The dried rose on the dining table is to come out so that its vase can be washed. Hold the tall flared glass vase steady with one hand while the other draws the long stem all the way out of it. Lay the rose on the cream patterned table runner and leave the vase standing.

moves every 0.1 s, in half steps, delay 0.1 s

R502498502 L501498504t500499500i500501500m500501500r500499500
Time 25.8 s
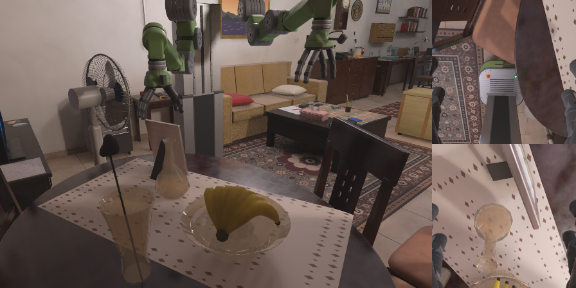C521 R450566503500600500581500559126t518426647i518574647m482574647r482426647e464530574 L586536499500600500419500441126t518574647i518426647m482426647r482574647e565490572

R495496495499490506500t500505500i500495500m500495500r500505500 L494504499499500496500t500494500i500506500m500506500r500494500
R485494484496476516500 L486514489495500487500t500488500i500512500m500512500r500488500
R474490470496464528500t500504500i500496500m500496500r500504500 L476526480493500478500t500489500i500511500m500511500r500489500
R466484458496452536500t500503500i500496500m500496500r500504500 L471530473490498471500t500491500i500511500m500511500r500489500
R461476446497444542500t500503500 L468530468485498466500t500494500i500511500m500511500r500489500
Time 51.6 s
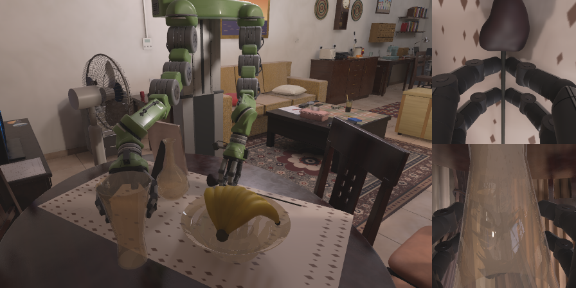C521 R451594385517546413598498518069t519455647i518540646m482547647r482451647e454550516 L510626475475589461535546582000t518507647i518491646m482491646r482508646e536559576

R501526504 L501500504
R501516504
R501510506
R501502506
hold
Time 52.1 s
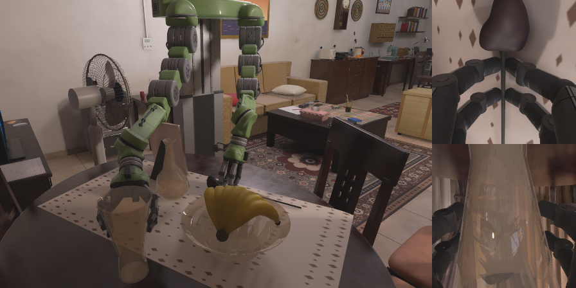C521 R451602385517545412598498518069t519455647i518540646m482547647r482451647e453550513 L510628475475589461535546582000t518507647i518491646m482491646r482508646e536559576

Lt500493497i500508497m500508497r500491496
hold
R503498507t500509500i500485499m500485499r500518499 Lt500495498i500506498m500506498r500493497
Rt500503500i500495500m500495500r500506500 Lt500499499i500502499m500502499r500498499
Rt500499500i500501500m500501500r500499500 Lt500501500i500500499m500500499r500501500
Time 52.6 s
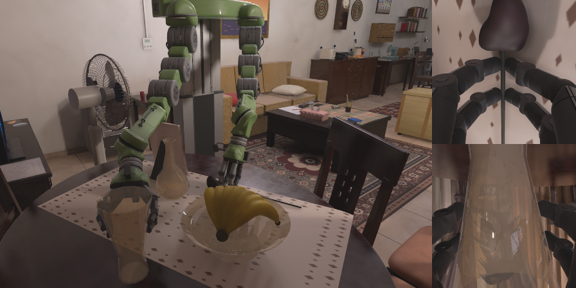C521 R451602385517545412598498518069t519455647i518540647m482547647r482450647e453550513 L510628475475589461535546582001t518507647i518490647m482491647r482508646e536558576

Rt500499500i500501500m500501500r500499500 Lt500502500i500499500m500499500r500502500
Rt500498500i500502500m500502500r500499500 Lt500502500i500498500m500498500r500502500
Rt500498500i500502500m500502500r500498500 Lt500502500i500498500m500498500r500502500
Rt500494500i500507500m500506500r500495500 Lt500506500i500494500m500494500r500505500
Rt500490500i500516500m500511500r500489500 Lt500511500i500489500m500489500r500510500
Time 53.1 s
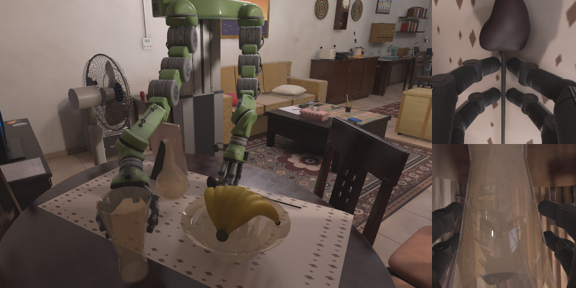C521 R451602385517545412598498518074t519452647i518542647m482549647r482447647e453550513 L510628475475589461535546582006t518510647i518488647m482489646r482510647e536558576

Rt500486500i500520500m500515500r500485500 Lt500511500r500510500
Rt500486500i500520500m500516500r500485500 Li500495500
Rt500488500m500509500r500492500 Lr500504500
Rr500498500
Rt500498500r500503500 L501498504
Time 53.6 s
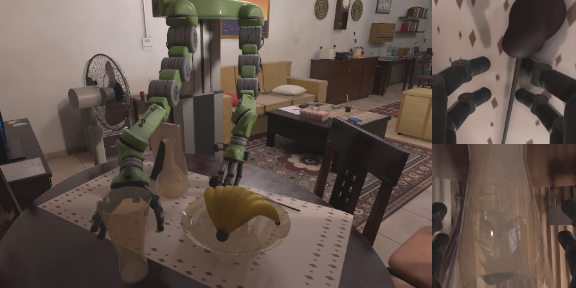C521 R451602385517545412598498518119t519433647i518567647m482569647r482429647e453550513 L510627475475589461535546582028t518522647i518478647m482478647r482521647e536558576

hold
R501494506502500500500 L501496506
R500488510504500501500 L504484509
R500480516506500501500 L507468514
R499470524510500502500 L510450519
